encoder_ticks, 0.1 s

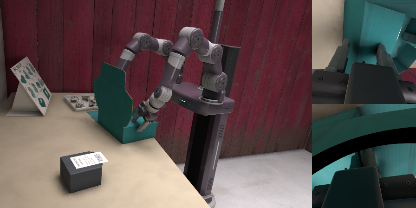R joints -7 42 26 83 0 28 3, 490 -138 22, 2 0 -100, 5 -100 0, 7. L joints 8 28 27 106 78 32 -72, 454 126 89, 24 -49 -84, 8 -85 52, 55. Torso joints 676. Base. Camera 973 1092 551, -51 -81 -30, -86 50 11
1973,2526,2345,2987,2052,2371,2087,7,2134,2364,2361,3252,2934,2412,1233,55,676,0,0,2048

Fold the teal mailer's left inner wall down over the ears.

1973,2528,2349,2989,2056,2368,2073,25,2127,2368,2362,3251,2931,2400,1234,55,674,0,0,2048
